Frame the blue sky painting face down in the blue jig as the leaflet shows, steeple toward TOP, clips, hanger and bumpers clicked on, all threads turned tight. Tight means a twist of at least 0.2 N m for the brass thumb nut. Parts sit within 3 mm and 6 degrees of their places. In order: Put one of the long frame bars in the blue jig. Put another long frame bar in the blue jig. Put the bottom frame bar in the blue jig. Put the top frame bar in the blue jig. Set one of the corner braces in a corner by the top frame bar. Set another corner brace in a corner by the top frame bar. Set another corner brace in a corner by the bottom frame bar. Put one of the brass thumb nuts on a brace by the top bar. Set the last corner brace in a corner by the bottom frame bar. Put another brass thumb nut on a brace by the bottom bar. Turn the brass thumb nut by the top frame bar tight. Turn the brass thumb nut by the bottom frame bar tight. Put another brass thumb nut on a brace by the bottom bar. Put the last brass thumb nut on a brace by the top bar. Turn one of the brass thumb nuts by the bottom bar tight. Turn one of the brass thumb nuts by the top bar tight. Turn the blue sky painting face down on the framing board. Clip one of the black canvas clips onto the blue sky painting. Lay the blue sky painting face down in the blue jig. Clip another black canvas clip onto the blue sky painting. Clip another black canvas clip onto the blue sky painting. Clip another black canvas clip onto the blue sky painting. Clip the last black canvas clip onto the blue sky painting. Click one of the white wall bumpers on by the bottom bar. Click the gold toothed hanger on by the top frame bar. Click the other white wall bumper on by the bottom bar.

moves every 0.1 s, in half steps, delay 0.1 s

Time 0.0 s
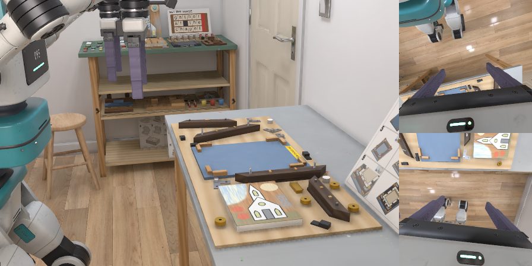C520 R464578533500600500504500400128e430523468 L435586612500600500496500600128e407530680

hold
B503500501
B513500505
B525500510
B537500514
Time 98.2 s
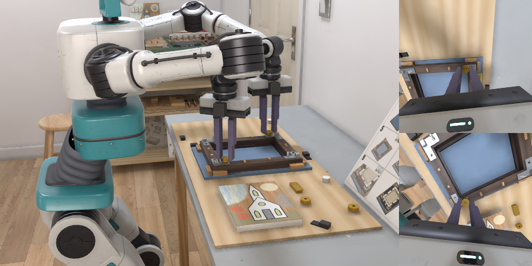C520 R517634558500600500590500456023e522549485 L554634610500600500597500523024e496547655

R500500500500584500500 L500500500500582500500
R500500500500600500500 L500500500499600499500
R500500500500608500500e500494503 L500500500500608500500
R500500500500610500500 L500500500500610500500
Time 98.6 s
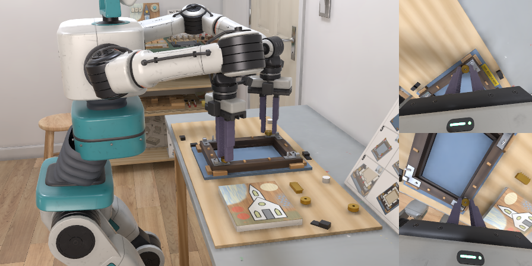C520 R517634558500600500544500410023e522548485 L554634610500600500591500458024e497549656

R500500500500610500500 L500500500500610500500
R500500500500610500500e499492501 L500500500500610500500
R500500500500610500500 L500500500500610500500e500506503
R500500500500610500500 L501500499499610499500
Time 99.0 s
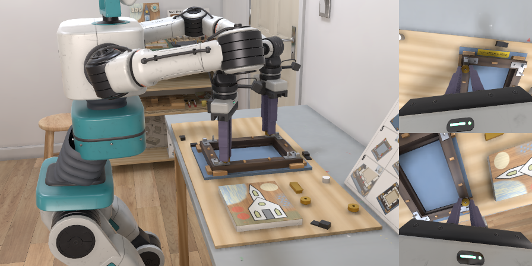C520 R517634558500600500463500407023e522547486 L554634611500600501530501405024e497552657

R500498500500610500500 L501500499499608501500
R500498500500610500500e499492501 L501500499500608500500
R500500500500610500500 L501500499499610499500
R500500500500610500500 L501500499499610499500
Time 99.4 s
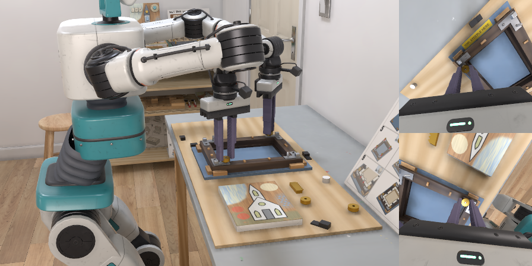C520 R517634558500600500406500465023e521545486 L554634611500600501451501413024e497553657

R500500500500610500500e499492501 L501500499500610500500
R500500500501610499500 L501500499500610500500
R500498500501610499500 L500500497500610500500
R500498500500610500500e497488500 L500500497500610500500
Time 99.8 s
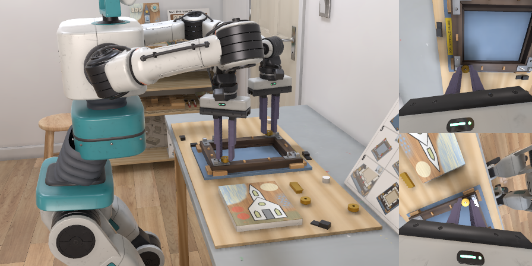C520 R517634558500600500411500545023e521544486 L554634611500600500402500478024e497555658

R500500500500610500500 L500500497499610501500
R500500500500610500500 L500500497499610501500e497502503
R500500500500610500500 L500500500500610500500
R500498500500610500500 L500500500500610500500
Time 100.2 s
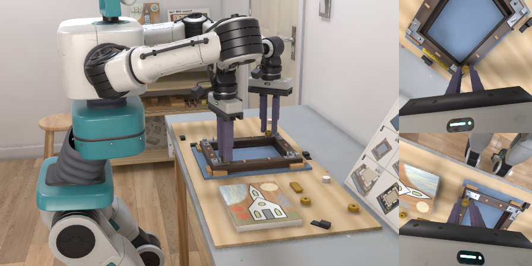C520 R517634558500600500473500596023e521542487 L554634610500600500418500557024e497557658

R500498500500610500500e496488504 L499500501500610500500
R500500500500610500500 L499498501500608500500
R500500500500610500500 L499498501500608500500
R500498500500608500500 L500500500500606500500
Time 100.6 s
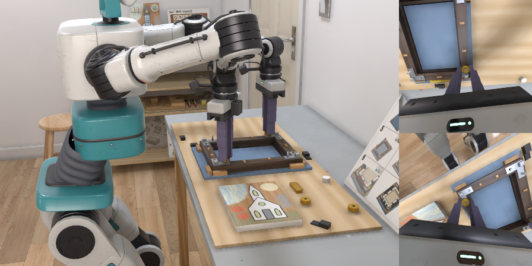C520 R517634558500600500553500585023e520540488 L554634610500600500486500599024e497558659

R500498500500592500500e497486506 L500500500500592500500
R501498499500570500510 L500500500500572500510
R500500500500540500506 L500498500501540499506
R500500500500514500500
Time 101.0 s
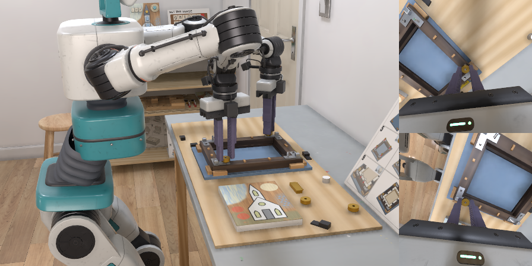C520 R517634558500600500592500538023e520538488 L554634610500600500546500589024e497559659

L500498500500502500500
hold
hold
R500500500500496500500 L500502500500494500500
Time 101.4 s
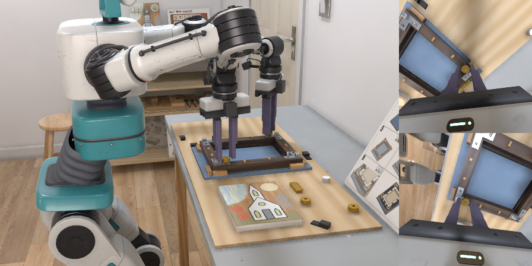C520 R517634558500600500593500536029e520538488 L554634610500600500548500588030e497559659

R500500500500472500500 L500502500500472500500e499494501
R500500500500444500500 L500500500500444500500
R500500500500418500500 L500500500500418500500
R500500500500400500500 L500502500500400500500
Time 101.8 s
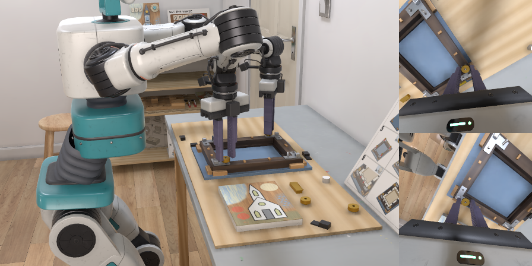C520 R517634558500600500579500561029e520538488 L554634610500600500520500598030e497558659

R500500500500392500500 L500500500500392500500
R500500500500390500500 L500498500500390500500
R500500500500390500500e499506496 L500500500500390500500e500488497
R500500500500390500500 L500500500500390500500
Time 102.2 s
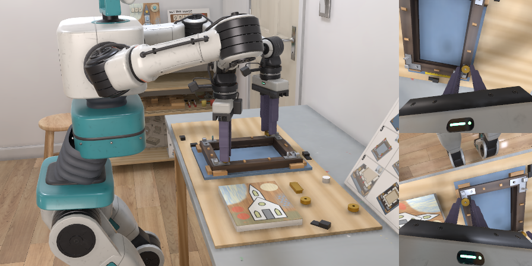C520 R517634558500600500510500600029e521541487 L554634610500600500443500582030e497558659

R500500500500390500500 L500498500500390500500
R500500500500390500500e501506496 L501498499500390500500
R500500500500390500500 L500502500500390500500
R500500500500388500500 L500502500499390499500
